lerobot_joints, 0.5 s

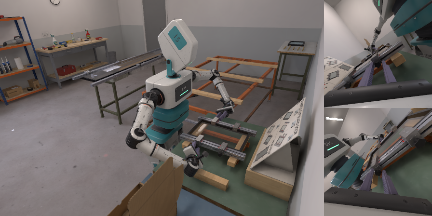R joints 74 67 -104 89 -17 80 -60, 338 -190 98, -35 90 -24, 57 0 -82, 31. L joints 53 75 -97 100 2 65 -162, 330 173 94, 1 -100 0, -88 -1 -47, 31. Torso joints 377. Base. Camera 772 -1075 880, -53 71 -47, 81 58 -5
{"right_j1.pos": 73.9, "right_j2.pos": 66.5, "right_j3.pos": -104.2, "right_j4.pos": 89.3, "right_j5.pos": -17.2, "right_j6.pos": 79.9, "right_j7.pos": -59.5, "right_grip.pos": 24, "left_j1.pos": 52.9, "left_j2.pos": 75.4, "left_j3.pos": -96.7, "left_j4.pos": 99.8, "left_j5.pos": 2.3, "left_j6.pos": 65.4, "left_j7.pos": -162.3, "left_grip.pos": 24, "t1.pos": 376.9, "forward.pos": 0.0, "left.pos": 0.0, "turn_left.pos": 0.0}

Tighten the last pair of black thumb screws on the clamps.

{"right_j1.pos": 68.7, "right_j2.pos": 85.7, "right_j3.pos": -95.7, "right_j4.pos": 114.2, "right_j5.pos": -27.2, "right_j6.pos": 52.4, "right_j7.pos": -104.2, "right_grip.pos": 24, "left_j1.pos": 59.4, "left_j2.pos": 75.2, "left_j3.pos": -104.3, "left_j4.pos": 100.3, "left_j5.pos": 4.4, "left_j6.pos": 65.2, "left_j7.pos": -113.0, "left_grip.pos": 24, "t1.pos": 376.6, "forward.pos": 0.0, "left.pos": 0.0, "turn_left.pos": 0.0}
